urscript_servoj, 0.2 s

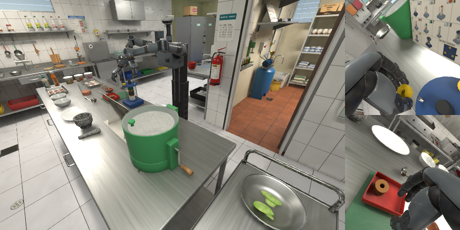R joints 98 88 -123 123 42 -44 91, 570 -293 194, -1 0 -100, 99 -17 -1, 40, tips 17 19 123, 26 75 125, 6 75 124, -13 40 66. L joints 98 35 -85 98 88 -113 157, 551 33 293, -1 0 -100, -22 -98 0, 21, tips 16 -27 123, 25 -65 125, 6 -64 124, -13 -42 57. Torso joints 789. Base. Camera 1233 1224 656, -60 -62 -51, -70 71 -3
servoj([1.7131, 1.5327, -2.1486, 2.1547, 0.7396, -0.7598, 1.5858]) # right
rq_move(149) # right
set_thumb([0.017, 0.019, 0.123]) # right
set_index([0.026, 0.075, 0.125]) # right
set_middle([0.006, 0.075, 0.124]) # right
set_ring([-0.013, 0.040, 0.066]) # right
servoj([1.7176, 0.6028, -1.4913, 1.7062, 1.5361, -1.9747, 2.7402]) # left
rq_move(198) # left
set_thumb([0.016, -0.027, 0.123]) # left
set_index([0.025, -0.065, 0.125]) # left
set_middle([0.006, -0.064, 0.124]) # left
set_ring([-0.013, -0.042, 0.057]) # left
set_torso([0.789])
set_base([0.000, 0.000, 0.0000])

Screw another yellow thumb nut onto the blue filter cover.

servoj([1.7123, 1.5307, -2.1481, 2.1540, 0.7390, -0.7595, 1.5873]) # right
set_thumb([0.017, 0.018, 0.123]) # right
servoj([1.7331, 0.5727, -1.5098, 1.6605, 1.5682, -1.9690, 2.7690]) # left
rq_move(237) # left
set_thumb([0.019, -0.046, 0.118]) # left
set_index([0.024, -0.053, 0.121]) # left
set_middle([0.006, -0.054, 0.120]) # left
set_ring([-0.013, -0.041, 0.058]) # left
set_base([0.000, 0.000, 0.0004])
